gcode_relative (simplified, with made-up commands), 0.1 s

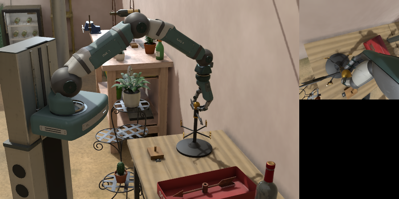R 460 459 240, -52 30 -80, 69 -40 -60, 24, tips 13 27 124, 24 65 125, 6 67 125. Base. Camera 776 -1085 897, -31 87 -38, 94 34 0

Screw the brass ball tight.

G91 G1 X-0.4 Y-1.0 Z-0.1 A0.0 B-0.1 C-12.1 S9.6
